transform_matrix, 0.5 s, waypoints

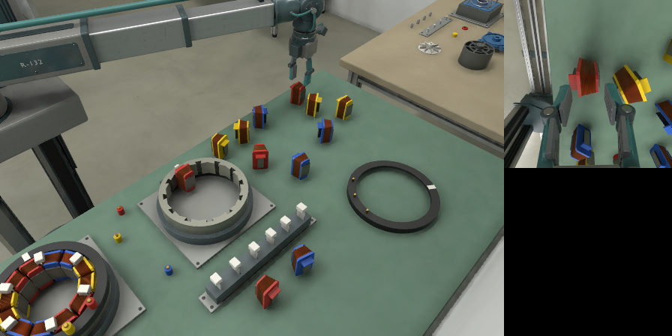R 423 787 97, 0 0 -100, 99 11 0, 41. Base. Camera 1066 -15 767, -51 47 -73, 69 73 -1
matrix: -0.110 0.994 -0.001 0.423 0.994 0.110 -0.002 0.787 -0.002 -0.002 -1.000 0.097; gripper: 0.041
base: 0.000 0.000 0.000

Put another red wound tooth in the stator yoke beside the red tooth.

matrix: -0.109 0.994 -0.002 0.423 0.994 0.109 -0.002 0.787 -0.002 -0.002 -1.000 0.073
